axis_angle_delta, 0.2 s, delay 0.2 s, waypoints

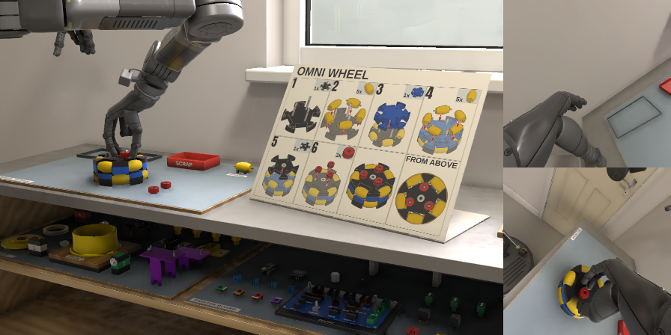R 442 -104 80, 0 0 -100, 3 100 0, 31, tips 15 24 124, 24 70 126, 7 70 125, -10 40 66, -22 39 60. L 589 162 285, 0 0 -100, -100 0 0, 96, tips 15 12 123, 21 -106 124, 4 -106 125, -13 -107 122, -28 -104 102. Base. Camera -662 -1024 361, 86 47 -22, 48 -88 -1

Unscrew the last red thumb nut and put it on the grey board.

right position: -0.1 0.0 0.0; rotation: -0.20 -0.92 0.34 0.2; gripper: 2.5; thumb: 0.0 0.4 0.0; index: 0.0 -0.6 0.0; middle: 0.0 -0.4 0.0; ring: 0.0 0.0 0.0; little: 0.0 0.0 0.0
left position: 0.0 0.0 0.0; rotation: -0.43 0.89 0.15 0.1
base: 0.0 0.0 0.0
